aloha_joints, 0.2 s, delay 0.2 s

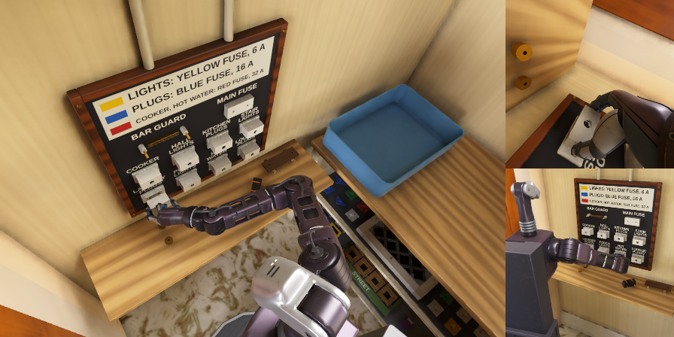R joints 49 46 -76 114 -15 -42 1, 563 -88 957, 92 -24 -32, 25 97 0, 57, tips 13 6 105, 20 75 105, 5 75 105, -8 35 47, -18 35 43. Torso joints 700. Base. Camera 95 136 1906, 31 -46 -83, -76 -65 8
[0.847, 0.802, -1.324, 1.985, -0.260, -0.738, 0.017, 0.71, 0.013, 0.006, 0.105, 0.020, 0.075, 0.105, 0.005, 0.075, 0.105, -0.008, 0.035, 0.047, -0.018, 0.035, 0.043, 0.700, 0.000, 0.000, 0.000]

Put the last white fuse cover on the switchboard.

[0.877, 0.790, -1.318, 1.906, -0.230, -0.673, 0.012, 0.53, 0.016, 0.046, 0.095, 0.018, 0.052, 0.103, 0.005, 0.055, 0.101, -0.008, 0.035, 0.047, -0.018, 0.035, 0.043, 0.700, 0.000, 0.000, 0.000]
